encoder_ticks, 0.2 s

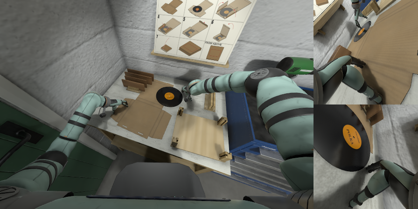R joints 88 36 -123 66 61 -27 63, 633 -210 14, 11 -33 -94, 88 46 -5, 81, tips 12 -10 103, 18 89 104, 3 90 105. L joints 22 33 -10 91 78 -81 -15, 500 253 13, 6 3 -100, -63 77 -2, 81, tips 13 11 103, 18 -89 104, 4 -90 105. Torso joints 293. Base. Head 1 49. Camera 110 2 593, 60 1 -80, 2 -100 0
3055,2457,649,2799,2740,1738,2762,81,12,-10,103,18,89,104,3,90,105,2293,2426,1932,3086,2939,1129,1878,81,13,11,103,18,-89,104,4,-90,105,293,0,0,2048,2060,2602

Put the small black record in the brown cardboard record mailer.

3056,2455,661,2817,2725,1713,2790,81,12,-10,103,18,89,104,4,90,105,2293,2426,1932,3085,2939,1129,1877,81,13,10,103,18,-89,104,4,-89,105,293,0,0,2048,2060,2602
